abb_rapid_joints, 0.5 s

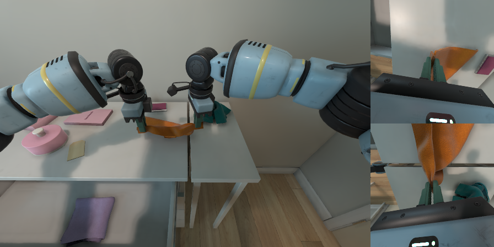R joints 133 13 -98 73 101 -87 -44, 589 -45 916, 3 1 -100, 97 23 3, 7. L joints 122 30 -81 89 -92 99 -29, 567 149 917, 3 0 -100, 100 3 3, 8. Torso joints 339. Base. Head 0 42. Camera 220 0 1246, 74 0 -67, 0 -100 0
T_ROB_R: MoveAbsJ [132.6,12.6,-97.9,72.8,100.7,-86.8,-43.8], vmax, fine, tool0;
T_ROB_R: g_MoveTo 6.8;
T_ROB_L: MoveAbsJ [121.8,29.9,-80.8,88.9,-91.7,98.5,-29.2], vmax, fine, tool0;
T_ROB_L: g_MoveTo 7.8;
Set_torso [339.0];
Set_base [0.0,0.0,0.0];
Set_head [-0.1,42.0];

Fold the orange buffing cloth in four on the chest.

T_ROB_R: MoveAbsJ [138.8,10.8,-95.8,74.2,103.6,-89.9,-33.6], vmax, fine, tool0;
T_ROB_R: g_MoveTo 7.5;
T_ROB_L: MoveAbsJ [128.0,33.5,-79.0,91.2,-87.8,102.7,-29.9], vmax, fine, tool0;
T_ROB_L: g_MoveTo 7.9;
Set_torso [334.8];
